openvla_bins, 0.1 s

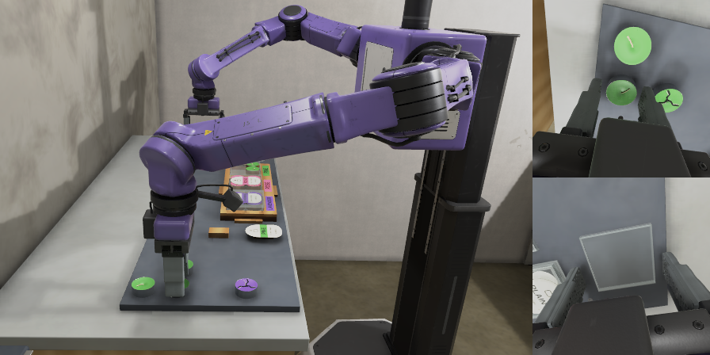R -198 -131 1454, -4 93 36, -100 -3 -4, 94. L -142 161 729, -4 93 36, -6 -36 93, 46. Base. Camera 454, 4 -93 -36

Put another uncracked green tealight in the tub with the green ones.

128 128 128 128 128 128 255 128 128 128 128 128 128 126 128 128 128
